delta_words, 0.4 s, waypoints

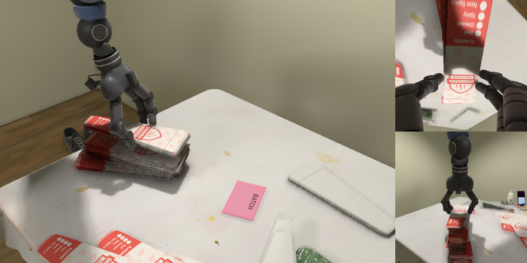R -150 602 933, 31 95 -5, 33 -5 94, 74, tips 0 -50 177, 15 49 178, -15 44 177. Camera 731, 0 55 84, 100 0 0

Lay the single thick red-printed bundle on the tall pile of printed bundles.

R right 1 down 7 near 2 tipaway 0 close 15t500512499i500486498m500494500
